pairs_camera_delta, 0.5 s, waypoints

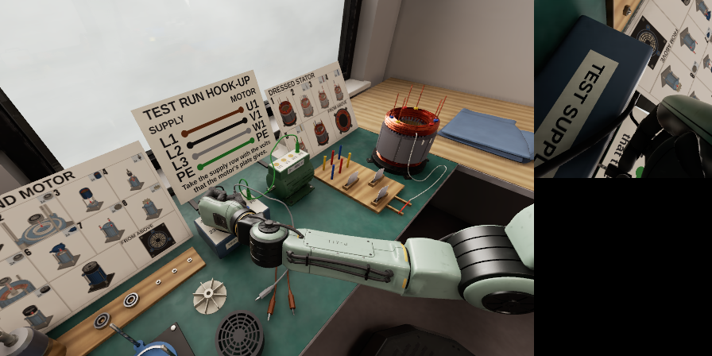R -118 50 676, 0 -45 89, -100 9 4, 0, tips 22 42 129, 25 66 131, 8 54 76, -14 51 68. Camera 1362, -7 -76 -65

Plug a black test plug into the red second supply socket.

position x=+0 y=+1 z=+1 rotation rx=-0.1 ry=+0.0 rz=+0.0 thumb thumb_x=+1 thumb_y=+6 thumb_z=-3 index index_x=+1 index_y=-6 index_z=-3 middle middle_x=+0 middle_y=+0 middle_z=+0 ring ring_x=+0 ring_y=+0 ring_z=+0
